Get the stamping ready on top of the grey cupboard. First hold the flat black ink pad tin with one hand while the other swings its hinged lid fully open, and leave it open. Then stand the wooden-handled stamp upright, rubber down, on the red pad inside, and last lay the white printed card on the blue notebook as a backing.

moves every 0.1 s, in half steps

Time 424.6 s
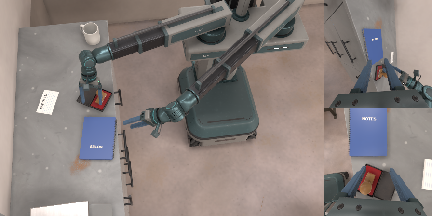C563 R423884453496594466401500511071e449825486 L468864416421562505439421503036e535825432

R390506500516502497505
R386506510520502497500
R387506516522502497500
R389504520522502499500
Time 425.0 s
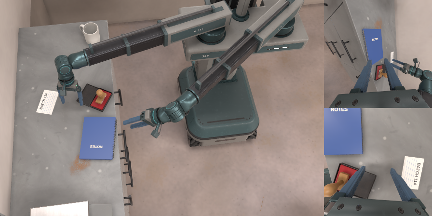C563 R397887454498598481401501513076e424825478 L468864416421562505439421503036e535825432

R389502526522504499504
R393500527520504499500
R405498529518502499500
R419496526516502499500
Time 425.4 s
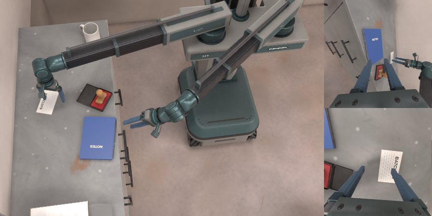C563 R375888460499600494401500515080e402825474 L468864416421562505439421503036e535825432

R437494523512502499500
R455494516510502499500
R475494511
hold
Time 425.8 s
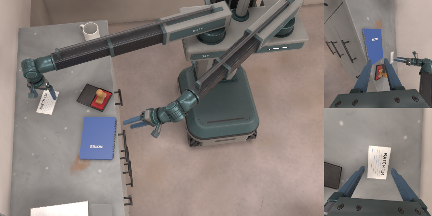C563 R367888462500600500401500516080e391825472 L468864416421562505439421503036e535825432

hold
hold
R500494500
hold
hold
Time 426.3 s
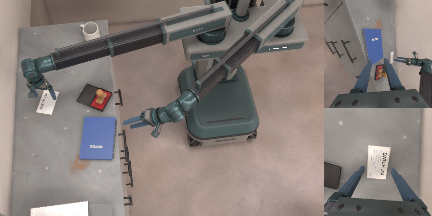C563 R366888463500600500401500516080e391825472 L468864416421562505439421503036e535825432

hold
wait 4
R502498500 L502500502
R502512500e496518498 L502514502e498518500
R502528500e496534498 L502530502e498534500
